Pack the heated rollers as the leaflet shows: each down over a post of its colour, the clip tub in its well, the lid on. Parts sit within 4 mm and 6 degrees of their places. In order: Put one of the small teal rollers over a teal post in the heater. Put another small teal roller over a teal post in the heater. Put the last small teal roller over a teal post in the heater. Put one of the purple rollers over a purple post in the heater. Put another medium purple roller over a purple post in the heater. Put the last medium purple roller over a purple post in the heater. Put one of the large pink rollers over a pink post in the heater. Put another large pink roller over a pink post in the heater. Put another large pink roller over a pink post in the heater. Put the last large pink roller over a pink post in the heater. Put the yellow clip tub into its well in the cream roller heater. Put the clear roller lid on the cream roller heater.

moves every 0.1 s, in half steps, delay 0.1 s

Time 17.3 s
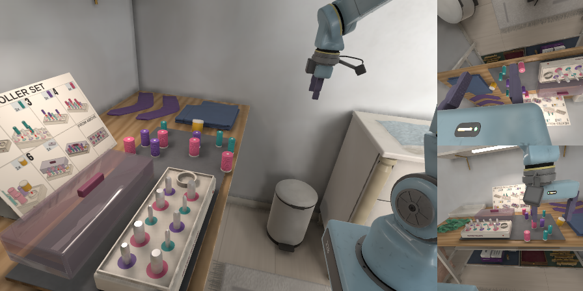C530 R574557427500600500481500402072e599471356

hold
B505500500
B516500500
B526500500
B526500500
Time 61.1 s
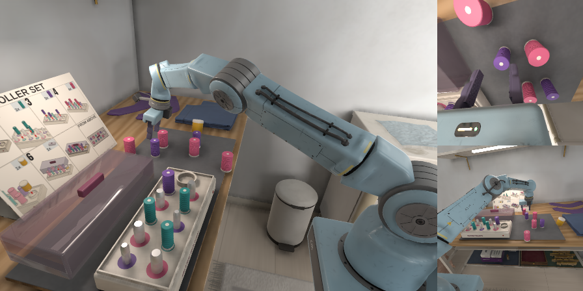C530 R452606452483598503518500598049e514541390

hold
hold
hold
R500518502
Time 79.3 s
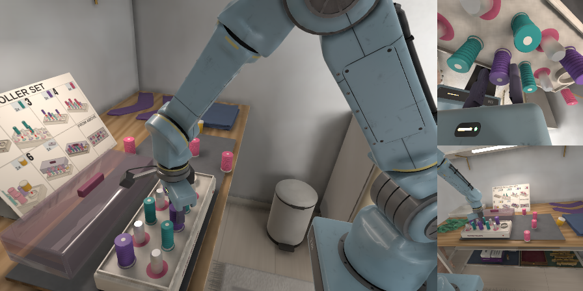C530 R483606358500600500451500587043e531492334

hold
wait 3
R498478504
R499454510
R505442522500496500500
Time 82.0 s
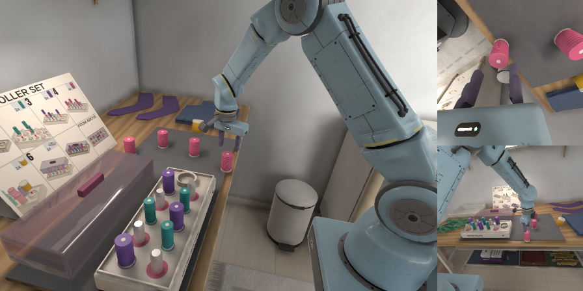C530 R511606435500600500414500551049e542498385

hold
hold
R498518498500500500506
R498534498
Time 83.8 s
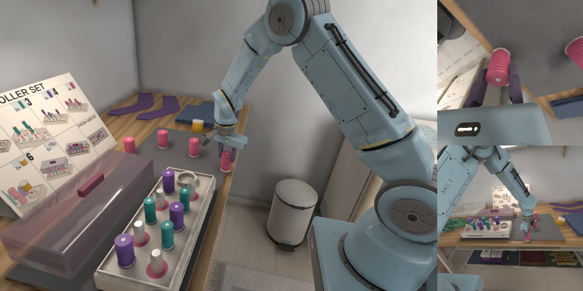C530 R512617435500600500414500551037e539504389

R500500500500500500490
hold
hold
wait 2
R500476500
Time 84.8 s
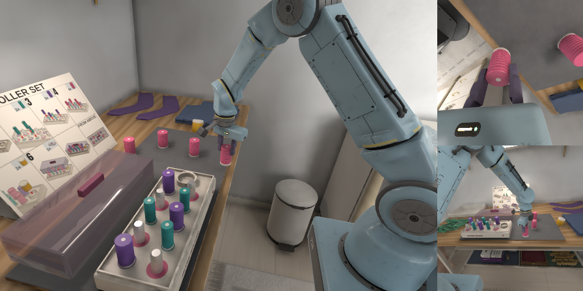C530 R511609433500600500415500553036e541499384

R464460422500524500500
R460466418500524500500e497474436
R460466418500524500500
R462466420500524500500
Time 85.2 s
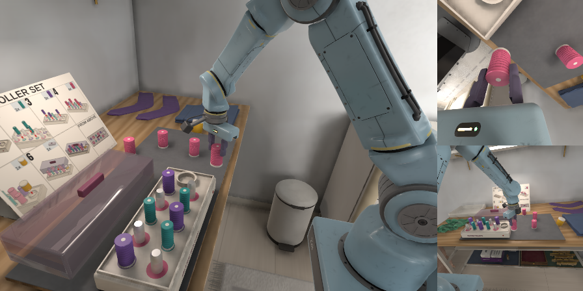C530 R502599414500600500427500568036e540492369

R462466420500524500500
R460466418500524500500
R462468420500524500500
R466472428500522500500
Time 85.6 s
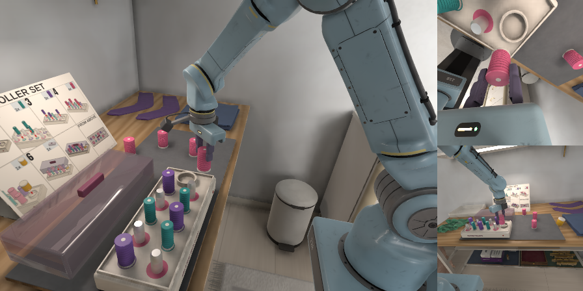C530 R493591397500600501441499581036e540488355

R471482439498518500500
R482500463498512500500
R491514484
R498514496
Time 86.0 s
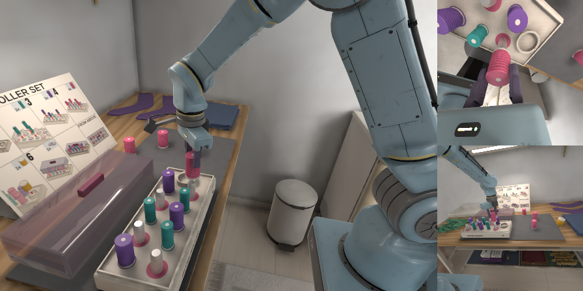C530 R488589386500600500451500587036e540486347

R500506500500500500500
hold
hold
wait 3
R498508498
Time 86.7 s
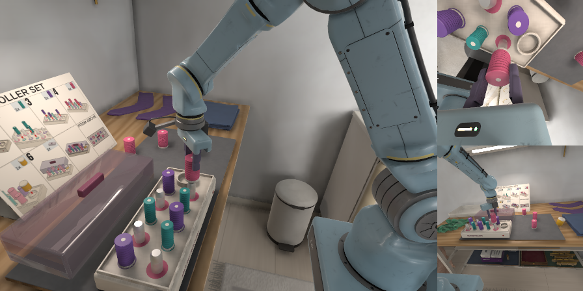C530 R488590386500600500451500587036e539487347

R498516498502500500500
R498522500
R500524500
R500530500
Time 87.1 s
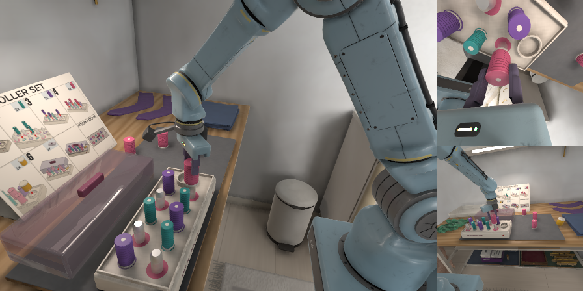C530 R488594385500600501451499587036e537488347

R500538500
R500540500
R500534500
R500526500
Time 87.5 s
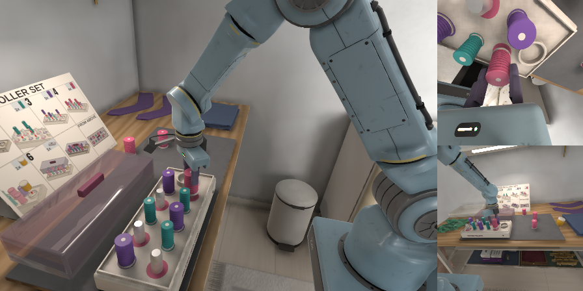C530 R488602385500600501451499587036e533492348

R500518500
R500510500
hold
hold
R500502500500500500519
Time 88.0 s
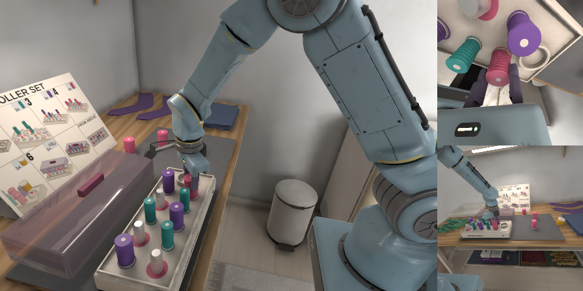C530 R488605385500600501451499587036e531493349

hold
hold
hold
hold
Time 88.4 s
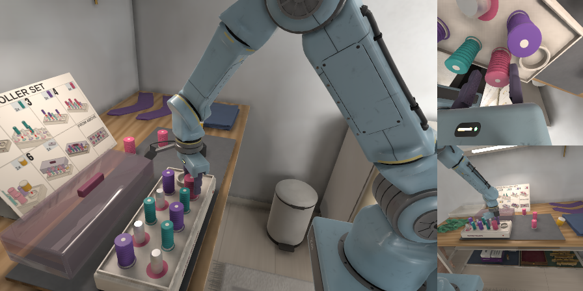C530 R488606385500600501451499587056e530494349

hold
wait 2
R498476504
R494452508500502502500
R483440521498506504500
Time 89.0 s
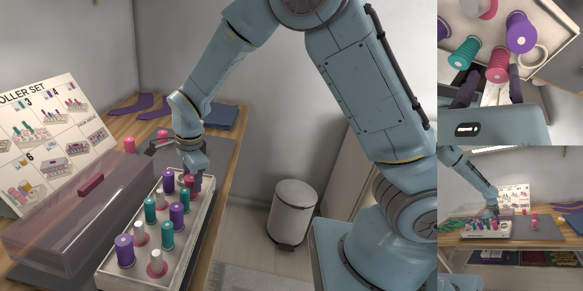C530 R487602386500600501451499587055e531493349

R466446538496510508500
R447472559493518514500
R433500571491522518500e477532559
R428514580491524520500e471542568
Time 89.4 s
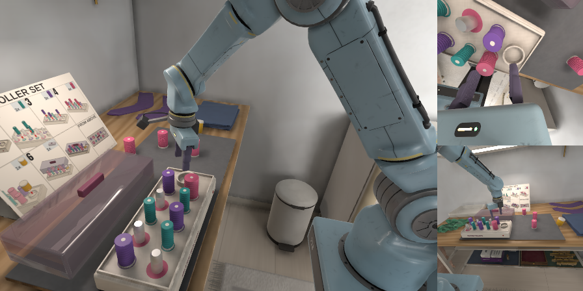C530 R481593394493600498458499591055e533492352

R428514582493524520500
R426512580493524522500
R426514582495524522500
R428514582497524522500
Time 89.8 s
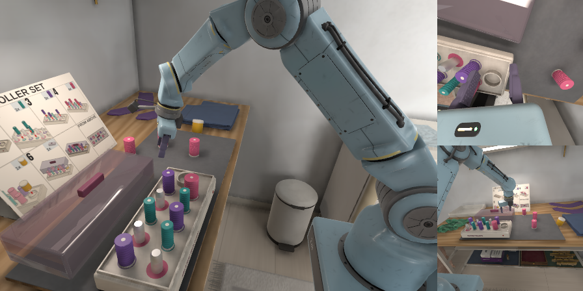C530 R463596413476597495478500598055e527502366

R424514582497526524500
R426512584497526524500
R426512586499524524500
R426512584501524524500
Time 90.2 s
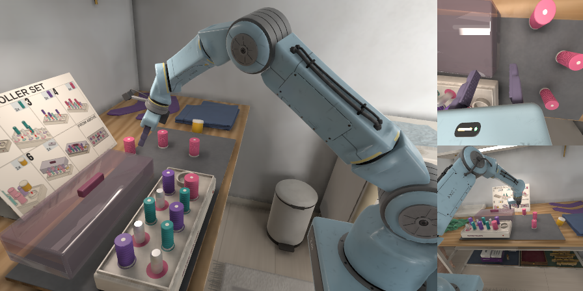C530 R447598431459591499497500600055e521515377

R428514584501526522500
R434514579501524522500
R443516567503520520500
R462522544503512512500
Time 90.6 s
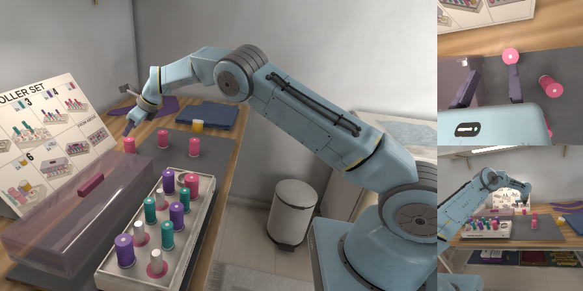C530 R432601448446584508515500599055e516533388

R483526519502504506500
R494518506
hold
hold
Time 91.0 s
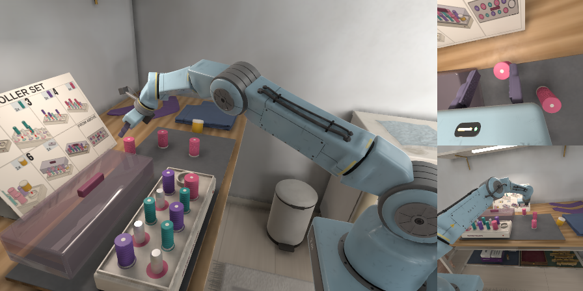C530 R428605452443582511518500598055e514543391

hold
hold
R502520500500502500500
R502540500
R500548500
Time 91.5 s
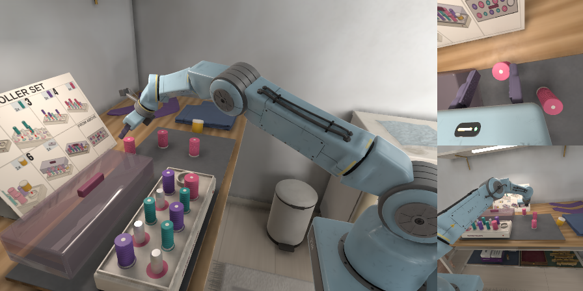C530 R429608452443582511519500598055e514543391

R500542500
R500532496
R500526494
R500514496
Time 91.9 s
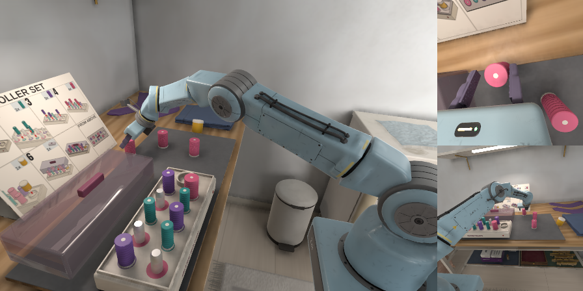C530 R429616452443582511519500598055e513547392

hold
hold
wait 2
R500500500500500498460
R500500500500500498460
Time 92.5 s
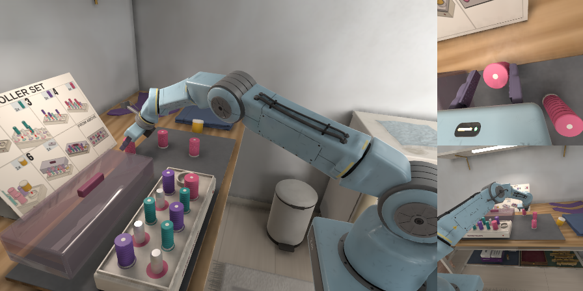C530 R429617452443582511519500598055e513548392

R500500500500500500460
R500500502500500500460
R500500502500500500462
hold
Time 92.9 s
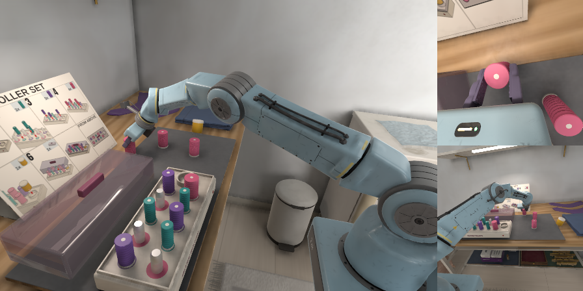C530 R429617452444582511519500598037e513549392

hold
hold
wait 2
R500474500
R502446498
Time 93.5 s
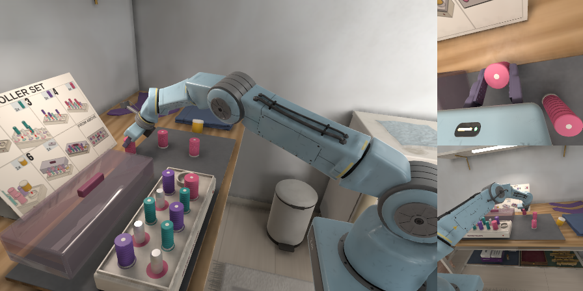C530 R429617452444582511519500598037e513549392

R504424492498498500500
R507422482498496500500
R516430457500490500500
R524444429500482500500
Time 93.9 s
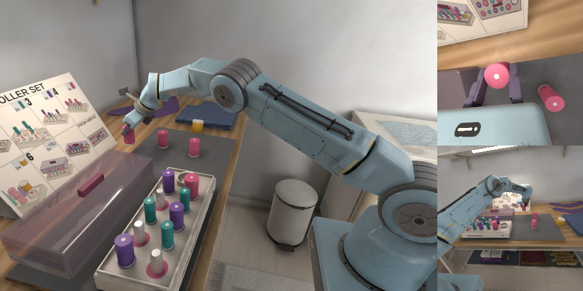C530 R429603450444582510517500598037e515539390

R532464410500478500500
R535478404500476500500
R537484400500476500500
R537486400500474498500e541430476
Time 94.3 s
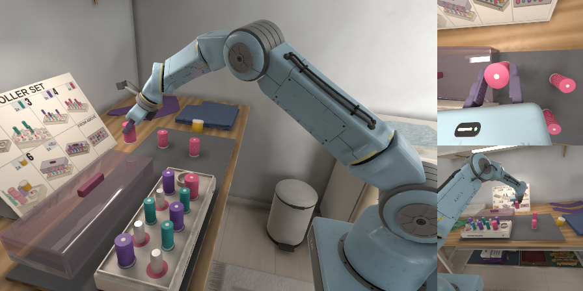C530 R436594433442582502502500600037e521518382

R537486398498474498500
R539484400498474500500
R539484400500476500500
R537484402500476498500
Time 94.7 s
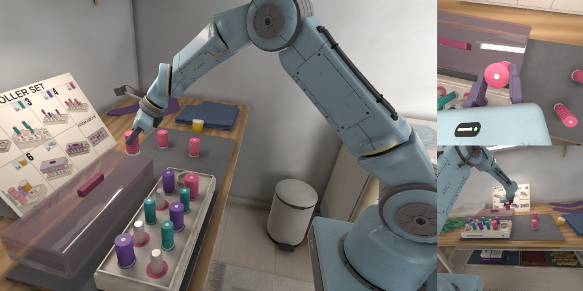C530 R444591410443582490483500599037e530504376

R537484400500474498500
R537484404500476500500
R539484402498476500500
R537484402498474500500
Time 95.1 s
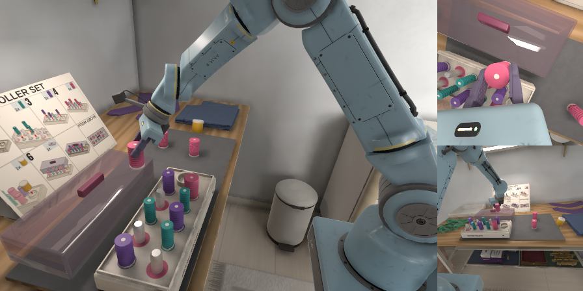C530 R452587389446582481466499594037e538494370

R537486402500474500500
R537484402500476500500
R537484402500476498500
R537484404500476498500
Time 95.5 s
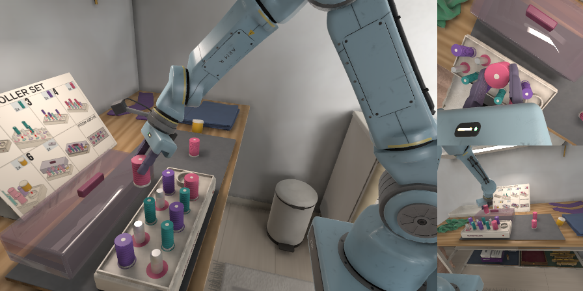C530 R461583367450582471449499586037e544487363

R539484402500476500500
R539484402498476500500
R537490404498476500500
R534500412500476500500
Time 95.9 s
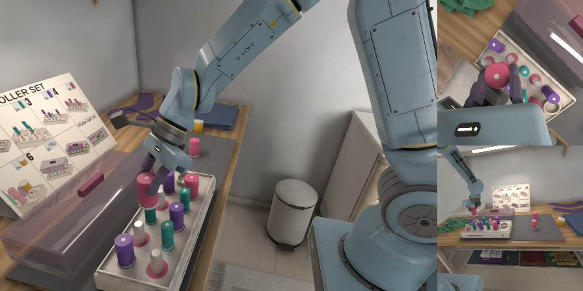C530 R469580346456582462434500575037e550481355

R527526433500482500500e494504498
R516548457500490498500e475516517
R507550482e469520522
R502534494500498500500e477516517
